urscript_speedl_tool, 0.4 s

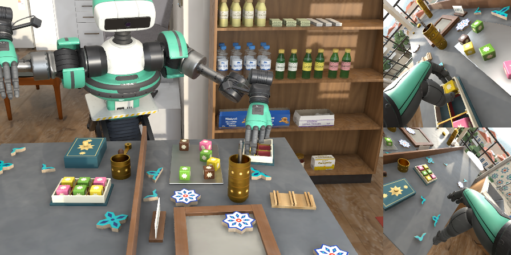R -512 373 1174, 0 100 0, 35 0 -93, 96, tips 15 -12 123, 21 106 124, 4 106 125, -13 107 122, -28 104 102. L 180 562 1166, -2 100 -3, 15 4 99, 29, tips 14 -25 125, 24 -69 126, 6 -70 125, -10 -43 56, -22 -42 51. Base. Camera 602, 0 39 92, 100 0 0

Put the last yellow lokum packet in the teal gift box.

speedl(in_tool([0.000, 0.000, 0.000, 0.00, 0.00, 0.00]), a=5) # right
rq_move(0) # right
set_thumb([0.000, 0.000, 0.000]) # right
set_index([0.000, 0.000, 0.000]) # right
set_middle([0.000, 0.000, 0.000]) # right
set_ring([0.000, 0.000, 0.000]) # right
set_little([0.000, 0.000, 0.000]) # right
speedl(in_tool([0.000, 0.000, 0.000, 0.00, 0.00, 0.00]), a=5) # left
rq_move(167) # left
set_thumb([0.000, 0.006, 0.000]) # left
set_index([0.000, -0.003, 0.000]) # left
set_middle([0.000, 0.000, 0.000]) # left
set_ring([0.001, 0.001, 0.005]) # left
set_little([0.000, 0.000, 0.000]) # left
set_base([0.000, 0.000, 0.000])
